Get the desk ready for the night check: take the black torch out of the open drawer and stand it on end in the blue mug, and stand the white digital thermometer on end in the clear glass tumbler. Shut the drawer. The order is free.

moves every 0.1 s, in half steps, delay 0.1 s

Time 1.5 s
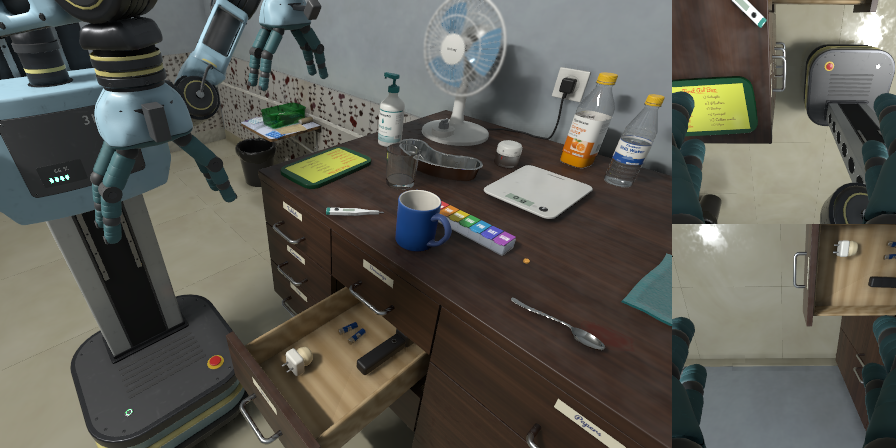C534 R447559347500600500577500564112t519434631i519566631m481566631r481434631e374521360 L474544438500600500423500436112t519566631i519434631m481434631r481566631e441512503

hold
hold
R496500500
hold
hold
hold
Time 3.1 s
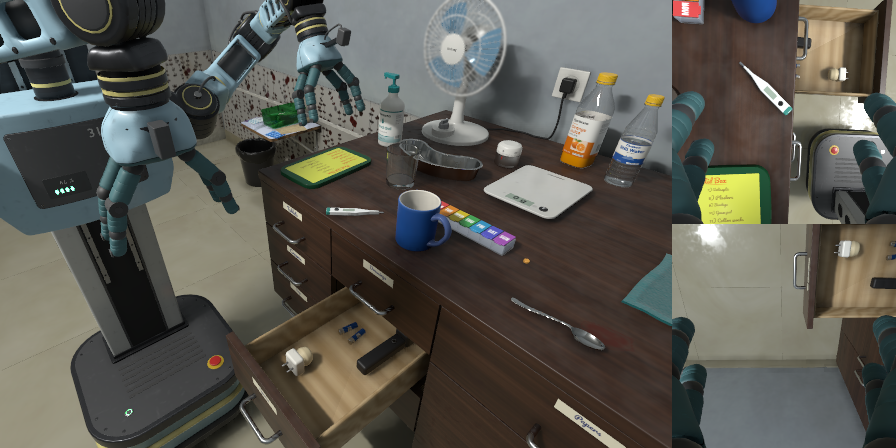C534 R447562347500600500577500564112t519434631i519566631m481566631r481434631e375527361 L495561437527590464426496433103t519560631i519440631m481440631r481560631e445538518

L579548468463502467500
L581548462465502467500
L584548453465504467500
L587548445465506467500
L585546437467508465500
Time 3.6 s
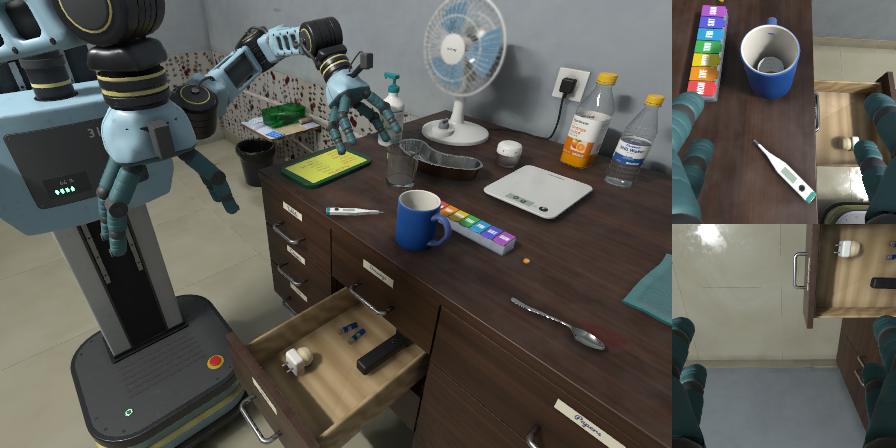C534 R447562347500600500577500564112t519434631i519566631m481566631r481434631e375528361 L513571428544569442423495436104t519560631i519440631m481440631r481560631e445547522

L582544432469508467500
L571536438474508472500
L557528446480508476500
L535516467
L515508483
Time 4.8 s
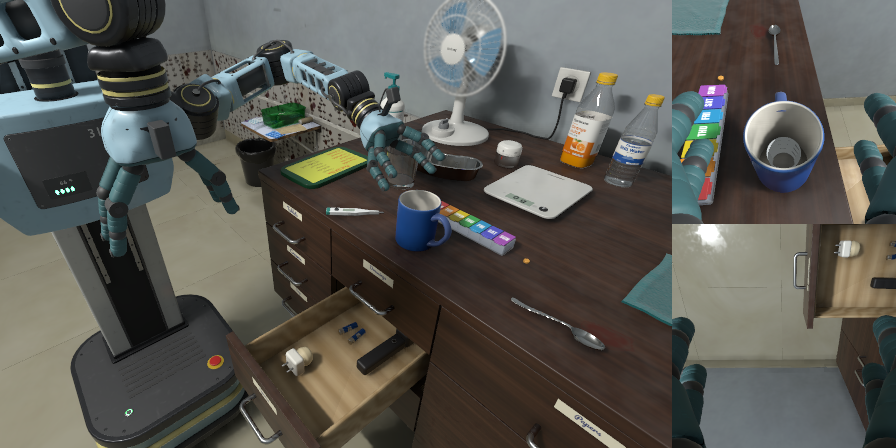C534 R447562347500600500577500564112t519434631i519566631m481566631r481434631e375527361 L530579414552545427418500442104t519560631i519440631m481440631r481560631e457553516

L500544496
L502566494
L505578490
L505578488
L507570485t500495500i500504500m500504500r500496500
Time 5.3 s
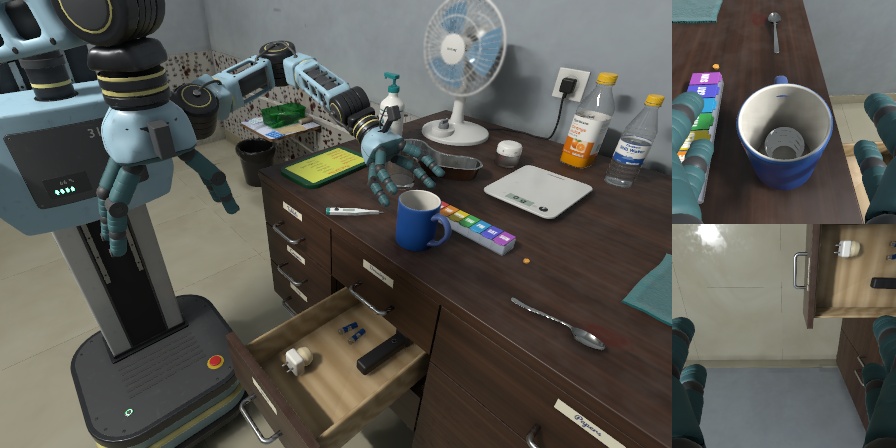C534 R447562347500600500577500564112t519434631i519566631m481566631r481434631e375527361 L531589413552545427419500442104t519560631i519440631m481440631r481560631e459554515

L509558483
L512546481t500496500i500504500m500504500r500496500
L507530485t500497501i500504501m500504501r500495501
Lt500487501i500520502m500520502r500480502
Lt500496500i500506501m500506501r500494501
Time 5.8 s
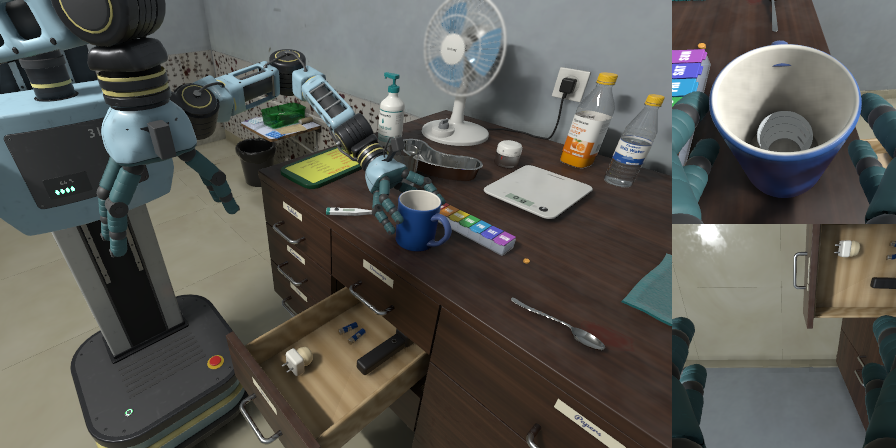C534 R447562347500600500577500564112t519434631i519566631m481566631r481434631e375527361 L534601409551545427418500442094t519554632i519445632m481445632r481555632e464558512

Lt500489500i500517500m500517500r500483500
Lt500499499i500493498m500497498r500507498
Lt500498499m500493498
Lt500494499i500510499m500509499r500489499
Lt500479498i500534496m500532496r500466496
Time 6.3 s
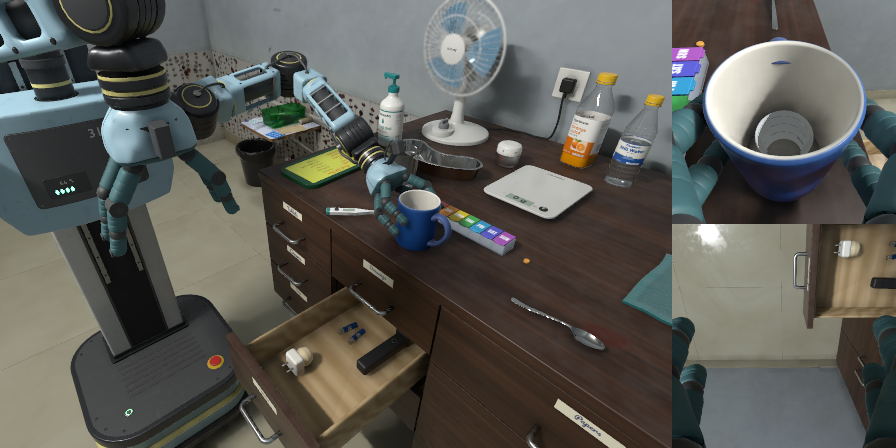C534 R447562347500600500577500564112t519434631i519566631m481566631r481434631e375527361 L534602409552545427418500442078t519545631i519451632m481453632r481549632e464559511

Lt500468494i500551487m500550487r500449487
Lt500468493m500547486
Li500547487
Lt500469494
hold
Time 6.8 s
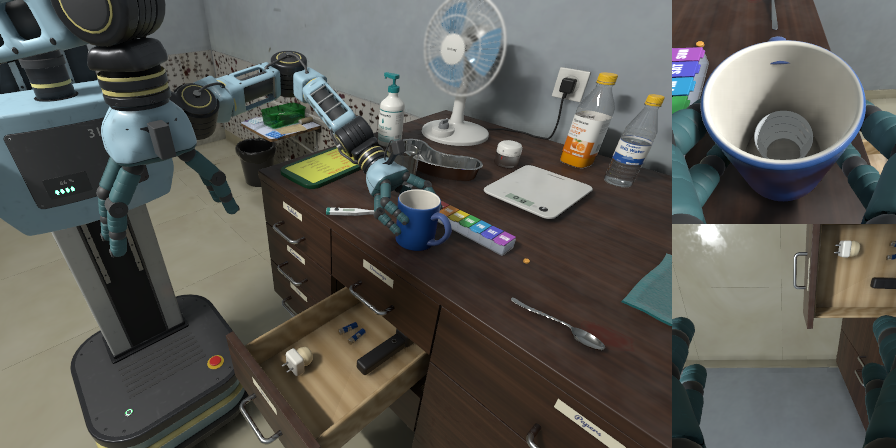C534 R447562347500600500577500564112t519434631i519566631m481566631r481434631e375527361 L534602409552545427418500442069t519542631i519457632m481458632r481542632e464559511

hold
L492474505500500504500
L481452512499498510500
L458448527498496520500
L436460541497496532500e451464532
L422474552497496540500
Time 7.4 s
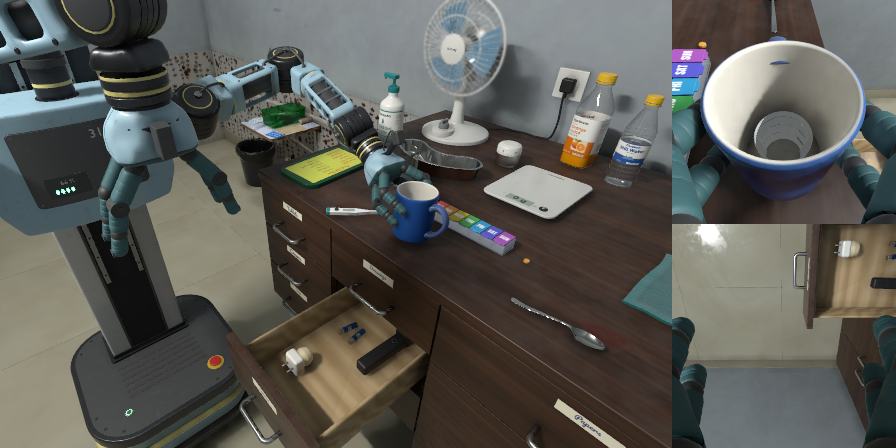C534 R448562347500600500577500564112t519434631i519566631m481566631r481434631e375527361 L531597411550548428419495441069t519542631i519457632m481458632r481542632e462555513

L417482555496494544500
L415486555496494546500
L415488555496494548500
L415486555496496548500
L415486555496496548500
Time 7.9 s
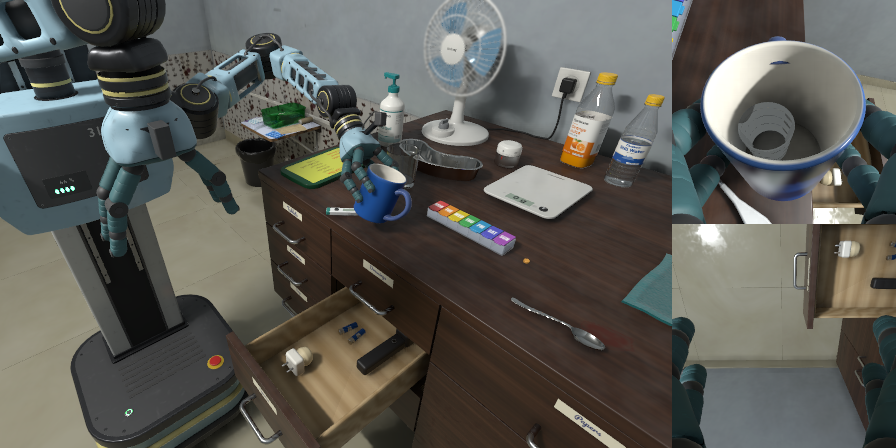C534 R447562347500600500577500564112t519434631i519566631m481566631r481434631e375527361 L515594422536560429428470438069t519542631i519457632m481458632r481542632e448550521

L415488555496496548500
L419488556498494548500
L426490552498494548500
L434494549498496548500
L444498544498496548500
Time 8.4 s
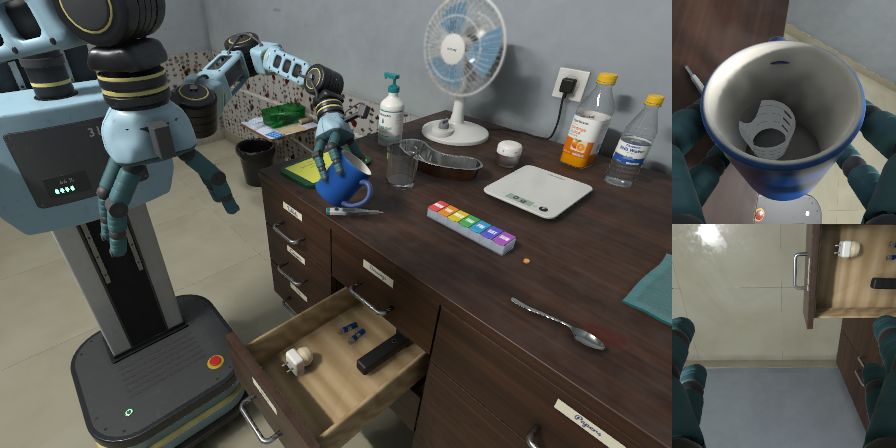C534 R447562347500600500577500564112t519434631i519566631m481566631r481434631e375527361 L498592434517568429445447436069t519542631i519457632m481458632r481542632e433550527

L453500538498496548500
L465502531500498548500
L474504528500498548500
L482508523500498548500
L486510521500498548500
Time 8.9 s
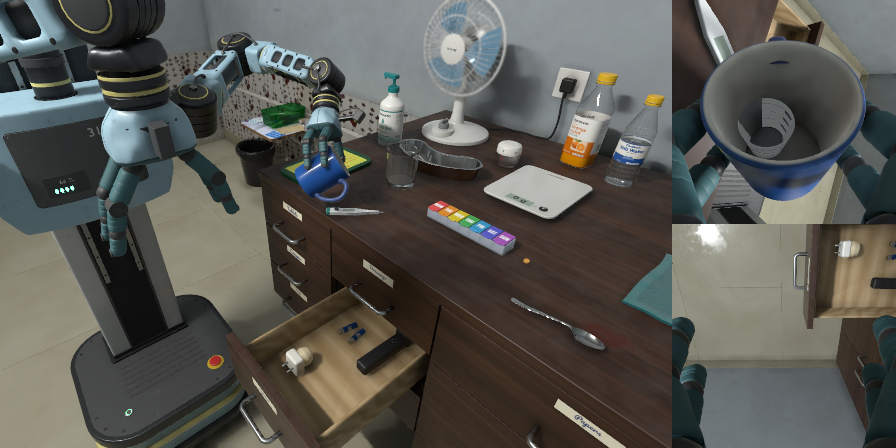C534 R447562347500600500577500564112t519434631i519566631m481566631r481434631e375527361 L488593442495569428468431435069t519542631i519457632m481458632r481542632e430550528

L488512519500500548500
L488510519500500548500
L488510519502500548500
L488510519502498546500
L488512519502498546500
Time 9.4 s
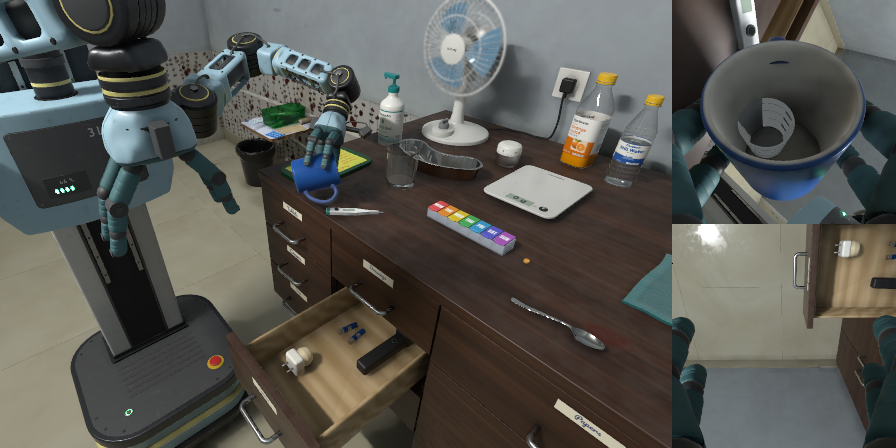C534 R447562347500600500577500564112t519434631i519566631m481566631r481434631e375527361 L485595446472564428494424435069t519542631i519457632m481458632r481542632e436550526

L488512519500498546500
L488512519500500546500
L491512517500500546500
L495508514499500542500
L501506510499500538500
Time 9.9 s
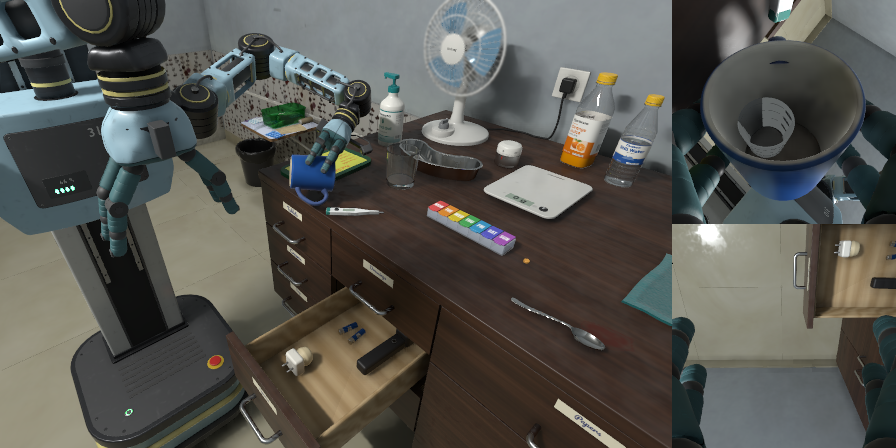C534 R447562347500600500577500564112t519434631i519566631m481566631r481434631e374527361 L483598450452551428521427435069t519542631i519457632m481458632r481542632e443551524

L505504506497500532500
L508502503498500528500
L510502503498500524500
L510500503498500524500
L508500503498500522500
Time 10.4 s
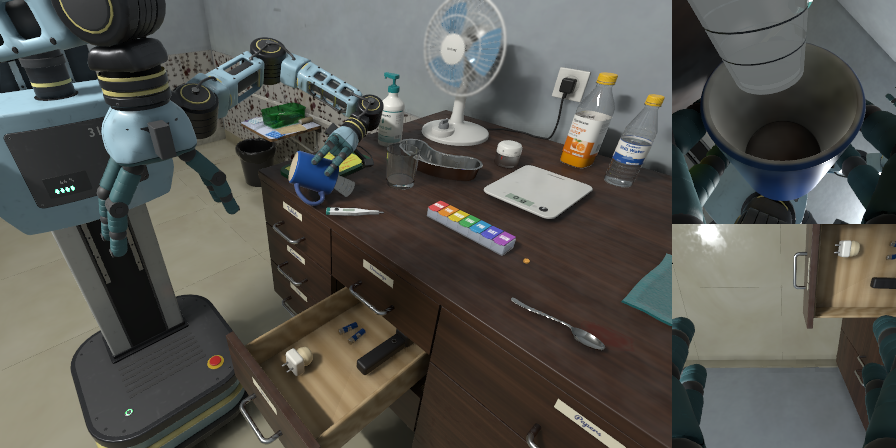C534 R447562347500600500577500564112t519434631i519566631m481566631r481434631e374527361 L484599451442537428538433436069t519542631i519457632m481458632r481542632e450553521

L508500501496500522500
L508500501496500522500
L508500501496500522500
L506500500
hold
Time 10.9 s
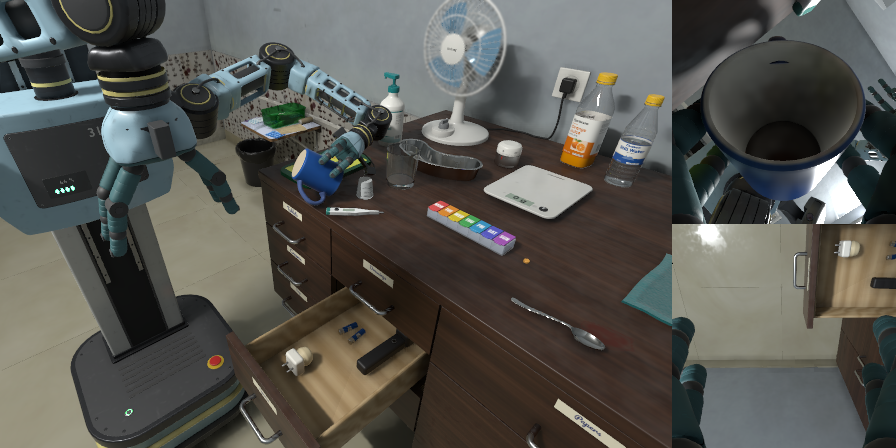C534 R447562347500600500577500564112t519434631i519566631m481566631r481434631e374527361 L487599452437525427548439437069t519542631i519457632m481458632r481542632e455556518

hold
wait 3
L496496502
L494496502
L494496500500500502500
L496496500
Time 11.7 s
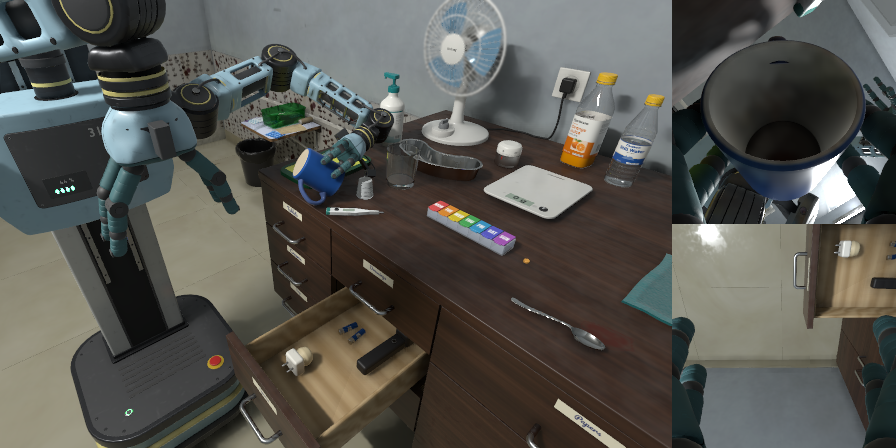C534 R447562347500600500577500564112t519434631i519566631m481566631r481434631e374527361 L487599452436523427550441437069t519542631i519457632m481458632r481542632e456556518

hold
hold
L488492499501500490500
L480488498502500478500
L470482498505500466500e458484523
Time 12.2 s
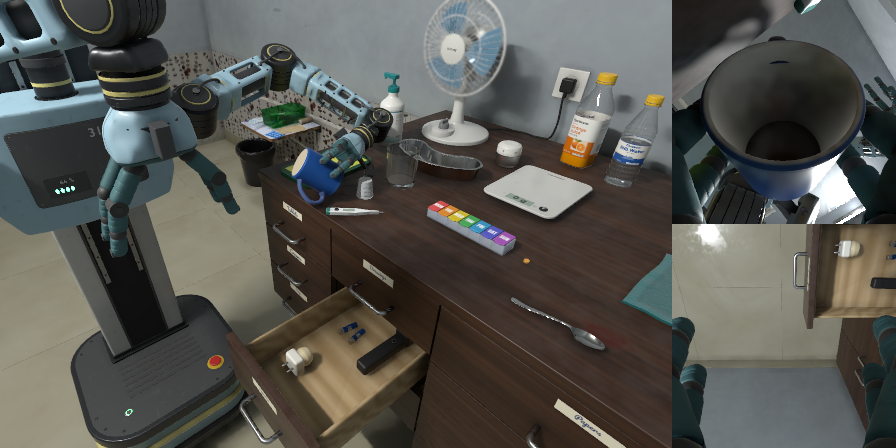C534 R447562347500600500577500564112t519434631i519566631m481566631r481434631e374527361 L486599452436524427549440437069t519542631i519457632m481458632r481542632e456556518

L466480497505500460500
L462478497506500456500
L462476497506500454500
L466476493504500454500
L475478490504500454500
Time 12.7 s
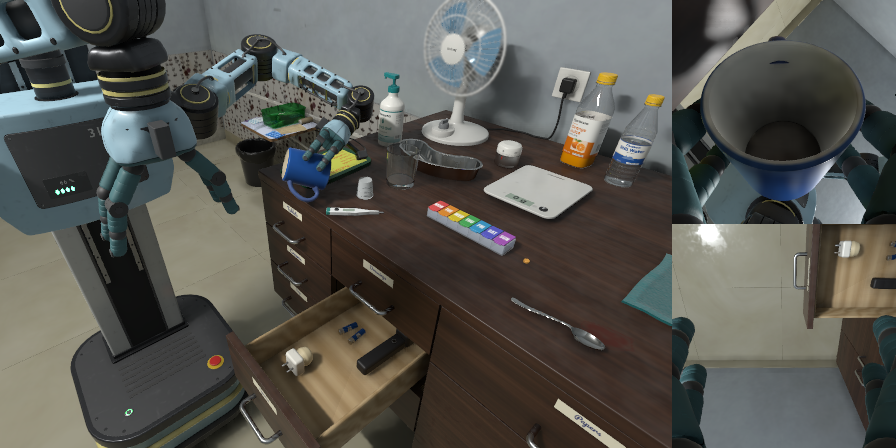C534 R447562347500600500577500564112t519434631i519566631m481566631r481434631e375527361 L479596451447545428529430434069t519542631i519457632m481458632r481542632e444551523

L495478482502500454500
L518480473502502454500
L545484464500502454500
L566486455500502454500
L578486448498502452500
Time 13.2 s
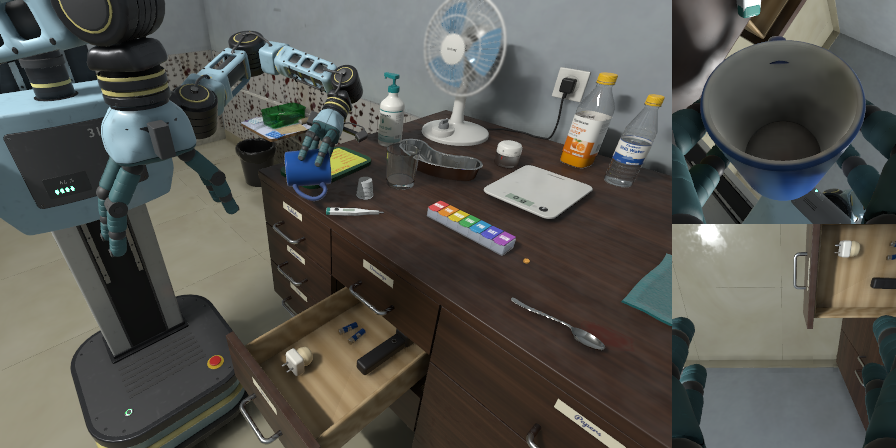C534 R447562347500600500577500564112t519434631i519566631m481566631r481434631e375528361 L483593446465562430504426433069t519542631i519457632m481458632r481542632e437549525

L585486447498502452500
L587486445498502452500
L589486445498502454500
L589486445498502452500
L587486445496502452500
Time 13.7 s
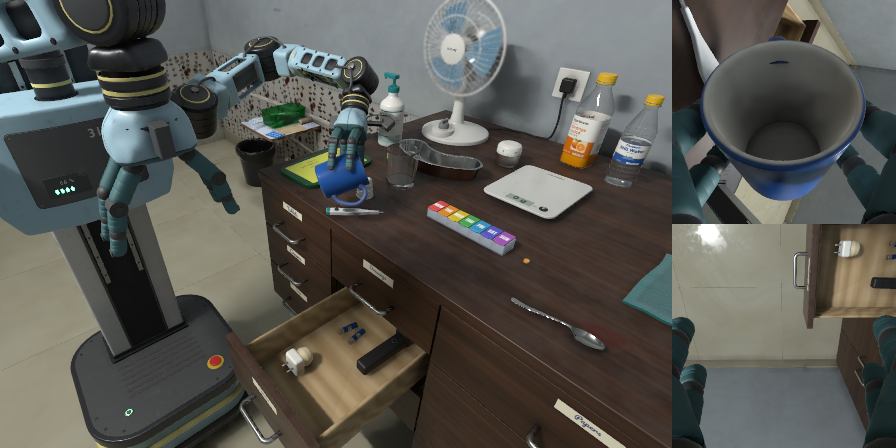C534 R447562347500600500577500564112t519434631i519566631m481566631r481434631e375527361 L502591434486570430477429434069t519542631i519457632m481458632r481542632e448552521

L587488447496502452500
L585488447496502452500
L580492450498502452500
L574494452498502452500
L566498459500502452500
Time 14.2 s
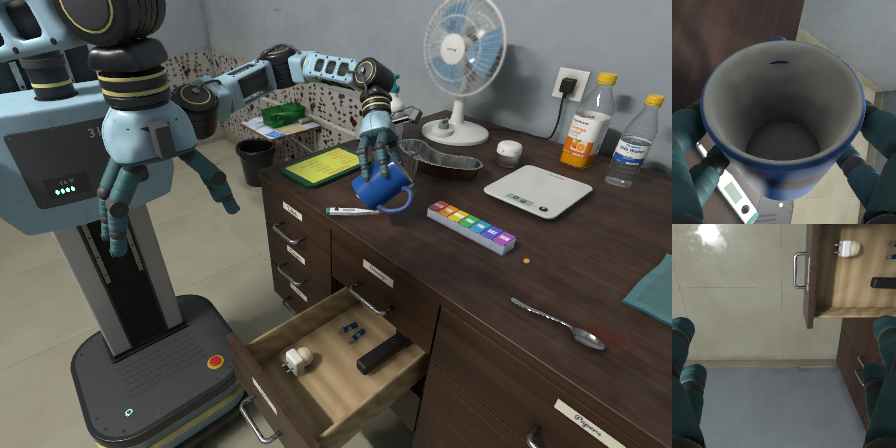C534 R447562347500600500577500564112t519434631i519566631m481566631r481434631e375527361 L520589423509570429452440436069t519542631i519457632m481458632r481542632e459555515

L557502463500504452500
L551508470500504452500i501547486m501547486r501454486
L542512473502504452500i501547486m501547486r501454486
L536516479502504452500i501547487m501546486r501454487
L530518480502506452500i501547487m501546486r501454487
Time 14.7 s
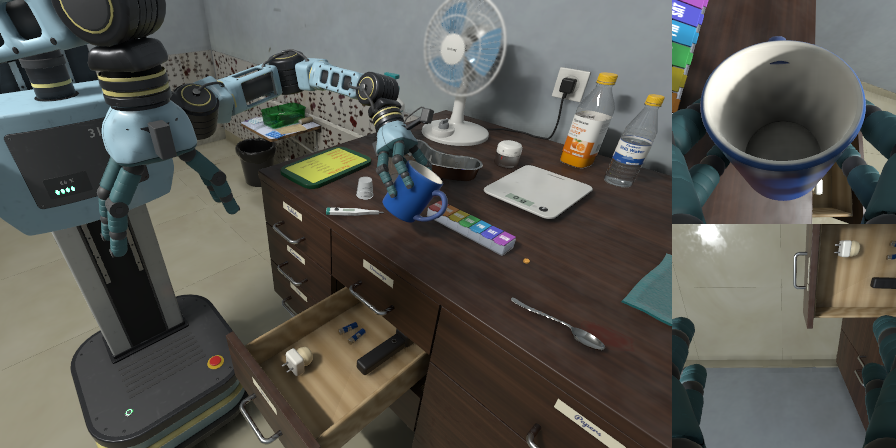C534 R447562347500600500577500564112t519434631i519566631m481566631r481434631e374527361 L533590415530563428433461437069t519542631i519457632m481458632r481542632e464558511

L526520482502506454500i501547487m501546486r501454487
L526520482504506454500i501547487m501546486r501454487
L525520484504506456500i501547487m501546486r501454487
L523520484503506458500i501547487m501546486r501454487
L517522487503504466500i501547487m501546486r501454487
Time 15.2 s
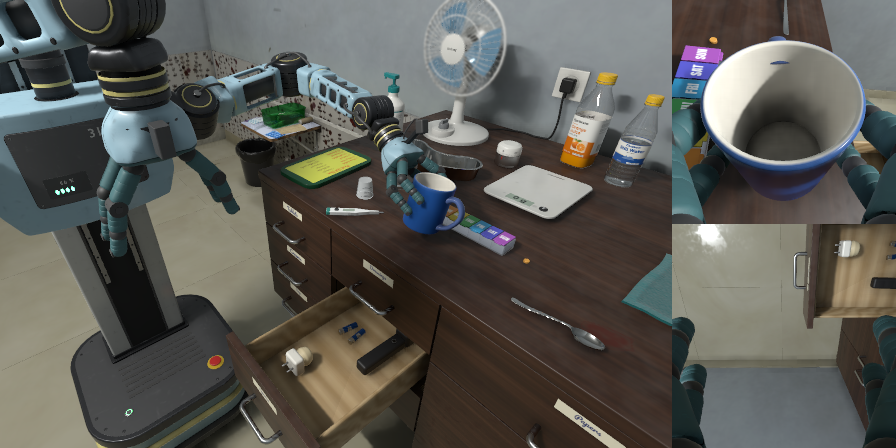C534 R447562347500600500577500564112t519434631i519566631m481566631r481434631e374527361 L540595411546552428421487440069t519542631i519457632m481458632r481542632e465559510

L511524491502504474500i501547487m501546486r501454487
L504530494501502484500i501547487m501546486r501454487
L502532498t499476497i501537493m501536493r501464493
L500524500500500496500t500492500i500513500m500513500r500488500
Lt500501500i500499500m500499500r500501500
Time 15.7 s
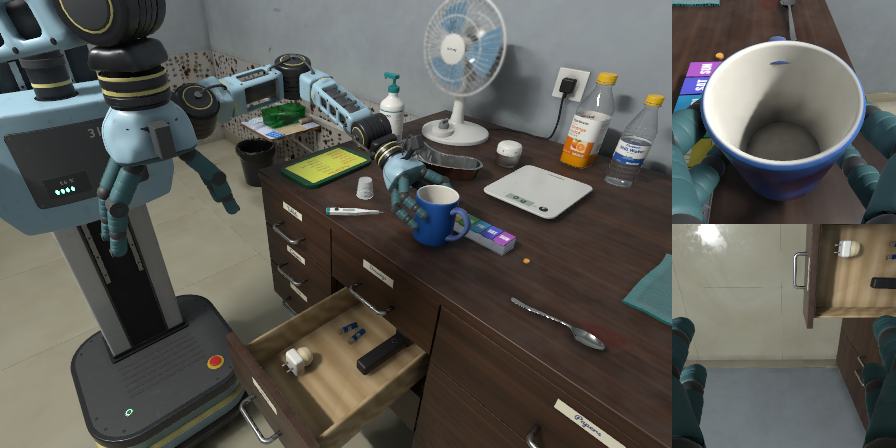C534 R447562347500600500577500564112t519434631i519566631m481566631r481434631e374527361 L542601410551546427419499442070t518542631i519457632m481457632r481542632e467560509

Lt500503500i500497500m500497500r500503500
Lt500504500i500495500m500495500r500504500
Lt500515500i500486500m500486500r500515500
Lt500513500i500486499m500488499r500513499
Lt500508500i500493499m500492499r500508499
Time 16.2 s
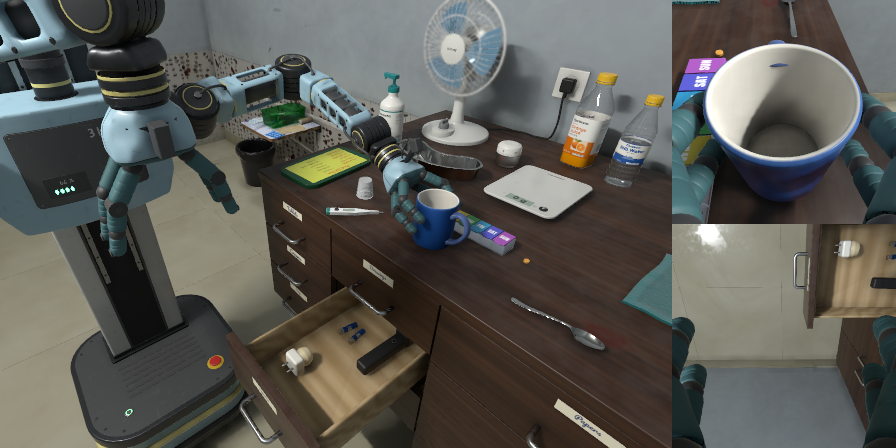C534 R447562347500600500577500564112t519434631i519566631m481566631r481434631e374527361 L542601410552545427419500442091t519554631i519446632m481448632r481552632e467560509

Lt500501500i500499499
L496498500
hold
hold
hold
L489472511
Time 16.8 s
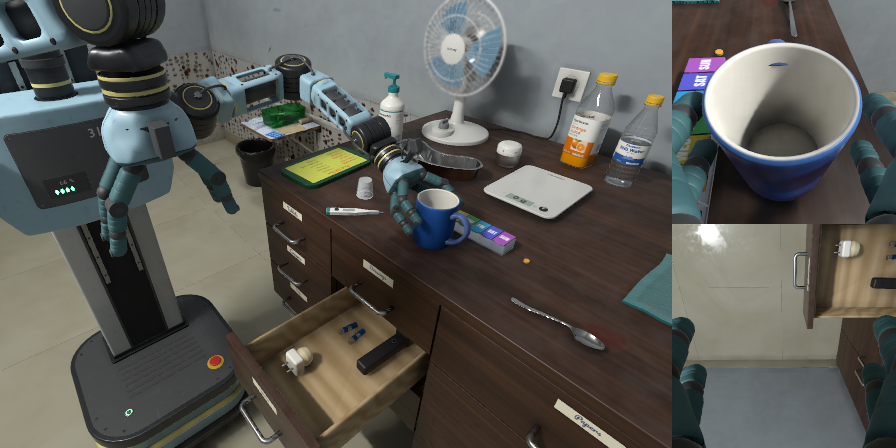C534 R447562347500600500577500564112t519434631i519566631m481566631r481434631e375527361 L542602410552545427419500442098t519557631i519443631m481443631r481557631e467560509

L480444524e476482520
L469412538e457474537
L458398545504500502500t500494500i500506500m500505500r500495500e449470540
L444406546513500511500t500488500i500512500m500511500r500489500
L432424543527498518500t500488500i500512500m500511500r500489500
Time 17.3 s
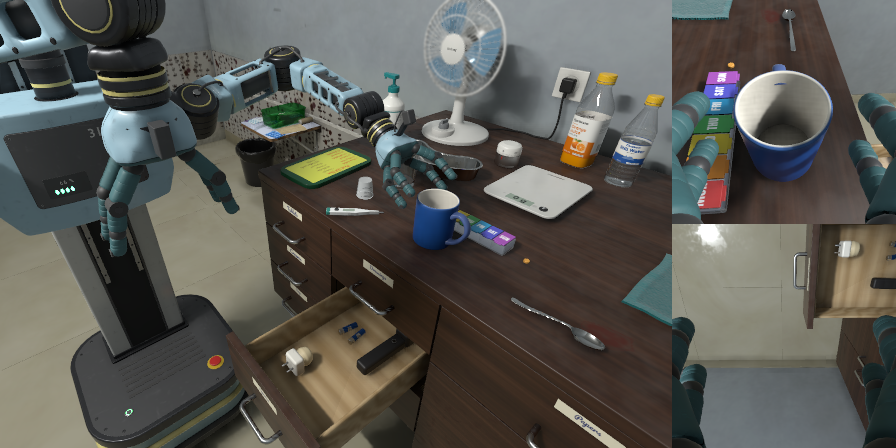C534 R447562347500600500577500564112t519434631i519566631m481566631r481434631e375527361 L537588416552547428419500441092t519554631i519446631m481445631r481555631e461556514

L429446538534498525500t500488500i500512500m500511500r500489500
L431464536538496527500t500488500i500512500m500511500r500489500
L437476535540496531500t500495500i500505500m500511500r500489500
L441484533540496531500t500495500i500505500m500504500r500496500
L447488534540496531500i500504500m500504500r500496500
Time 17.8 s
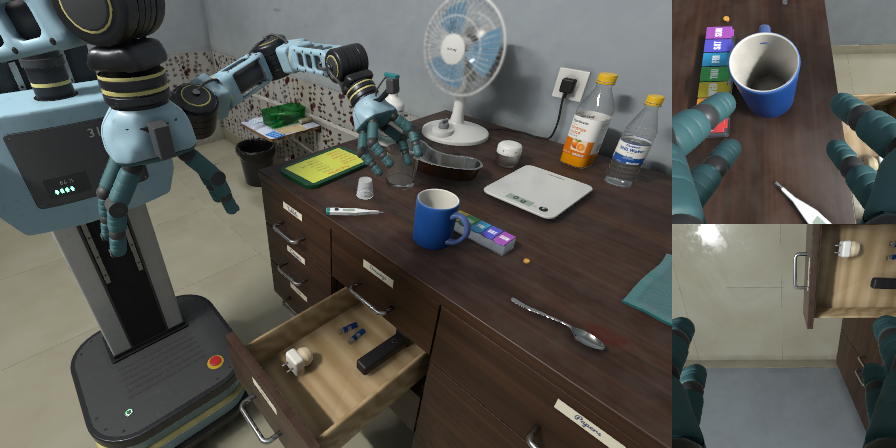C534 R447562347500600500577500564112t519434631i519566631m481566631r481434631e375527361 L524579425543571444421500439061t519538631i519461631m481462631r481538632e455550517

L453494534540496531500t500492499i500512499m500511499r500489499
L461498537540494531500t500499500i500502500m500503500r500497500
L467504537537494533500
L475510538537494533500i500497500m500497500r500503500
L481514539537494533500
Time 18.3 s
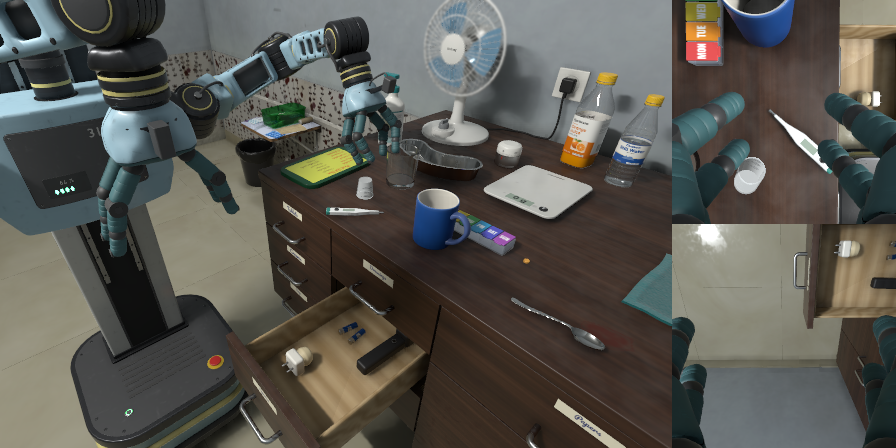C534 R447562347500600500577500564112t519434631i519566631m481566631r481434631e375527361 L515579433526591468423500437052t519534631i519466631m481466631r481533631e460549513

L487520541537494533500e547520460
L492526544537492533500e537502461
L498532544539492533500e525476462
L504536545537492533500e515450459
L509540543535494533500e512440453
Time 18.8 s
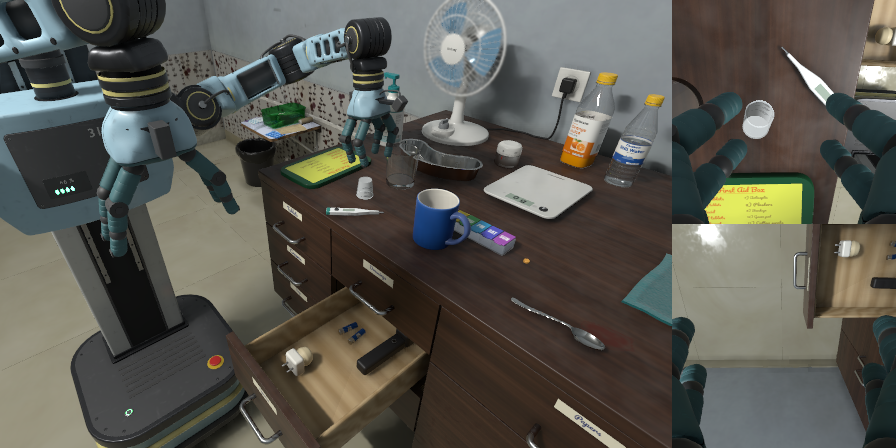C534 R447562347500600500577500564112t519434631i519566631m481566631r481434631e375527361 L513584442504600495426499433054t519535631i519465631m481465631r481535631e467550506

L515540541534494531500
L515538535530494527500
L516532527522496520500
L509522519515496511500
L503510510508498505500
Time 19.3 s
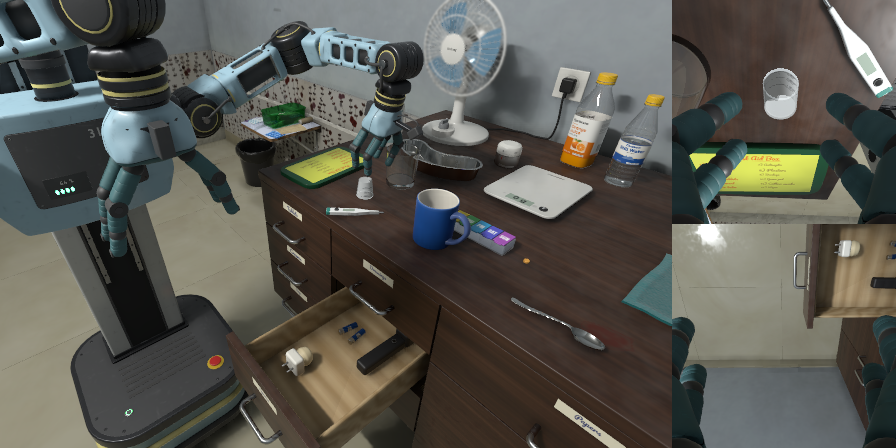C534 R447562347500600500577500564112t519434631i519566631m481566631r481434631e375527361 L516592450483597516429499430054t519535631i519465631m481465631r481535631e471541496

hold
hold
hold
L498520500
L496542500
L496560500
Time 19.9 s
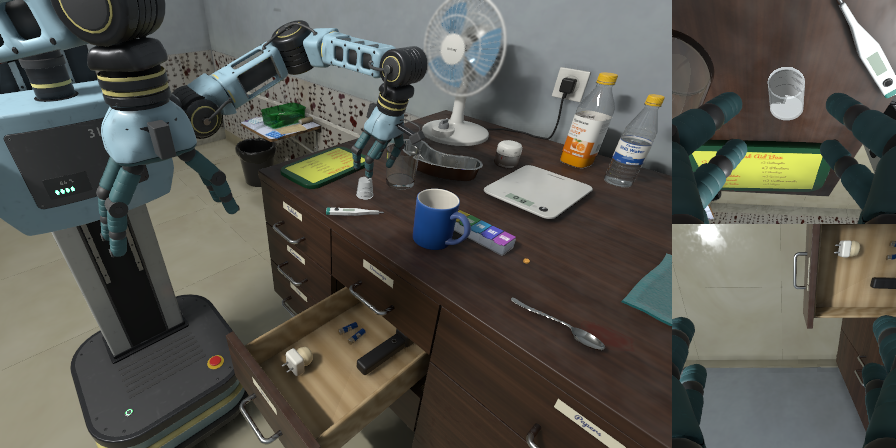C534 R447562347500600500577500564112t519434631i519566631m481566631r481434631e375527361 L517594451482597518430500429054t519535631i519465631m481465631r481535631e471541494

L494564500t500495500i500505500m500505500r500495500
L494564500
L494560500t500495500i500505500m500505500r500495500
L496540500t500497499i500505499m500505499r500495499
L496520500t500499500i500501500m500501500r500499500
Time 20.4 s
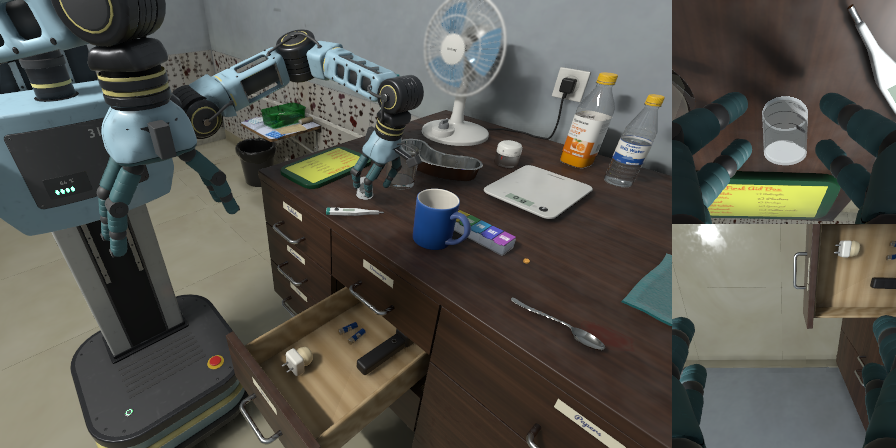C534 R447562347500600500577500564112t519434631i519566631m481566631r481434631e375527361 L516607450482597518430500429045t519530631i519469631m481469631r481531631e473546495

Li500501500m500501500
Lt500495500i500504500m500505500r500495500
Lt500495500m500505500r500495500
Lt500495500i500504500m500505500r500495500
Lt500495500i500504500m500505500r500495500
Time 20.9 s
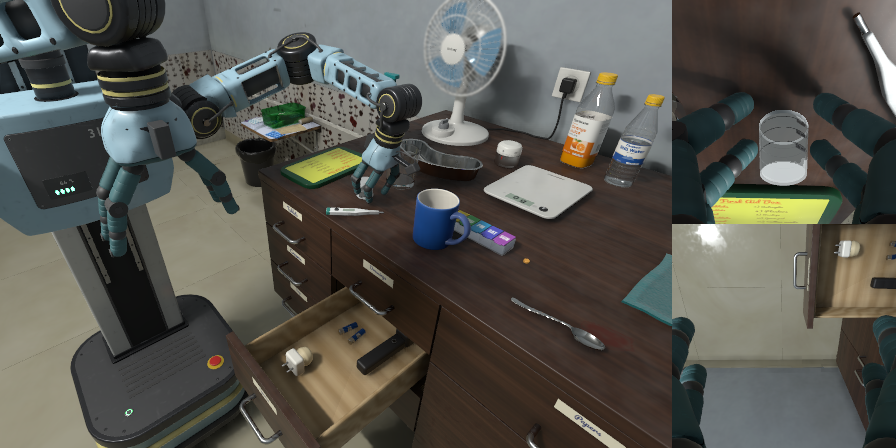C534 R447562347500600500577500564112t519434631i519566631m481566631r481434631e375527361 L516610450482597518430500429036t519525631i519473631m481474631r481526631e473547495

Lt500495500i500504500m500505500r500495500
Lt500495500i500504500m500499500r500500499
Lt500495500i500504501m500499500r500500499
Lt500495500i500504501
Lt500495500i500505500
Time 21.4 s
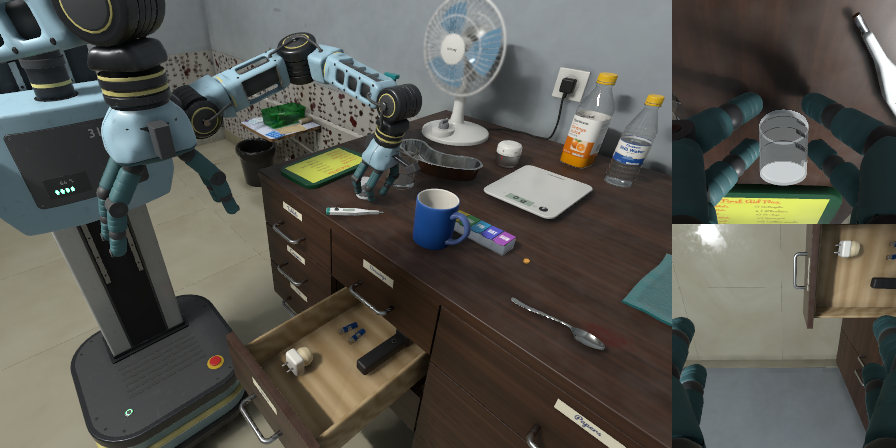C534 R447562347500600500577500564112t519434631i519566631m481566631r481434631e375527361 L516610450482597518430500429023t519518631i519479631m481475631r481525631e473547496

Lt500495500i500506500r500501500
Lt500495500i500506500
Lt500495500i500505500
Lt500495500i500506500
Lt500495500i500506500
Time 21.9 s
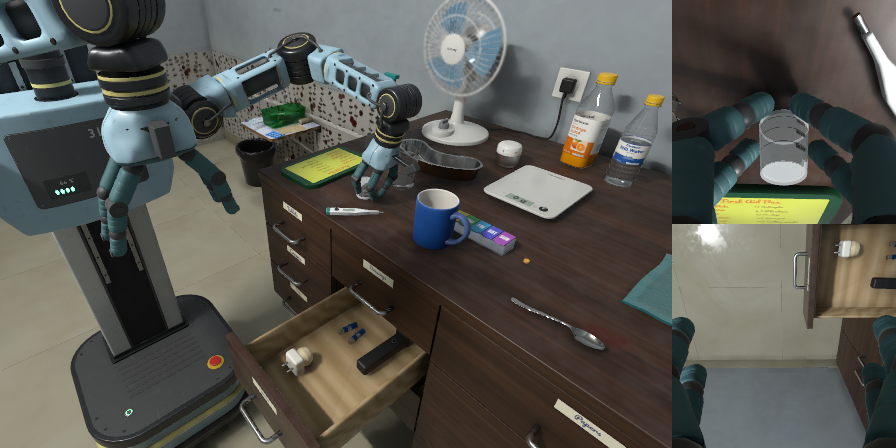C534 R447562347500600500577500564112t519434631i519566631m481566631r481434631e375527361 L516610450482597518430500429008t519510631i519486631m481475631r481525631e473547496

Lt500495500i500506500
Lt500497500i500506500
Lt500498499i500504498m500505499r500496500
Lt500496498i500506497m500508498r500494499
Lt500498499i500504499m500502499r500499500
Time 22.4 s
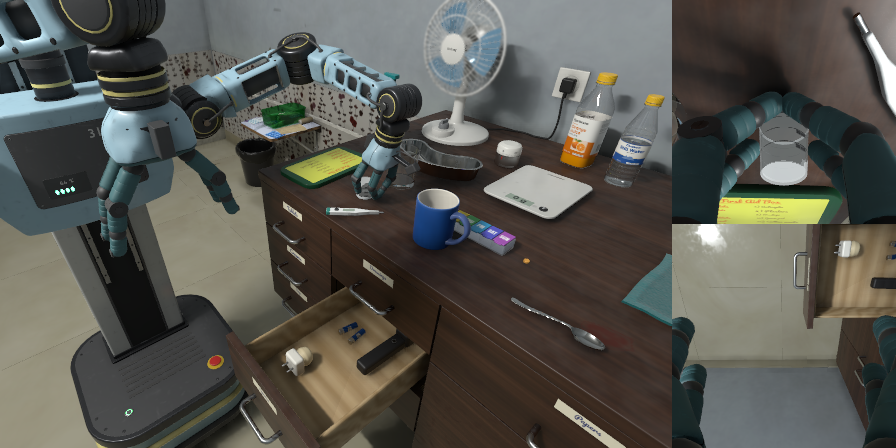C534 R447562347500600500577500564112t519434631i519566631m481566631r481434631e375527361 L516610450482597518430500429000t519506632i519492632m481475631r481525631e473547496

Lt500496499i500507498m500505499r500496499
hold
Lt500496498i500507497
hold
Li500506497
Lt500497498
hold
hold
Li500505498
Lt500497499
hold
hold
Li500504498
hold
Lt500497499
hold
Lt500498499
hold
hold
hold
hold
Li500504498
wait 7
Lt500498499
Li500503498
hold
hold
hold
